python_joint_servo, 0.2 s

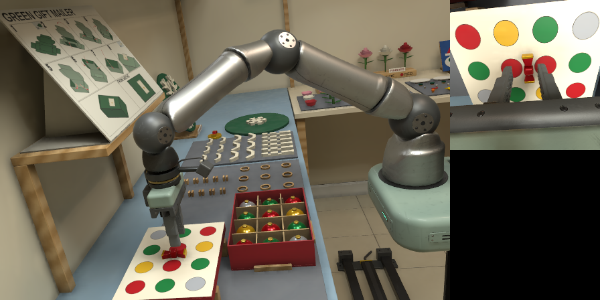R joints -3 53 47 70 -37 72 49, 605 294 121, -1 0 -100, 1 100 0, 34. Torso joints 469. Base. Camera 384 972 551, 13 -93 -35, -99 -8 -14
arm.servo_j([-0.052, 0.926, 0.816, 1.220, -0.654, 1.262, 0.863])
arm.gripper.move(0.034)
torso.move(0.469)
base.move(0.000, 0.000, 0.000)

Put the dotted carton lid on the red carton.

arm.servo_j([-0.076, 0.954, 0.805, 1.156, -0.660, 1.282, 0.845])
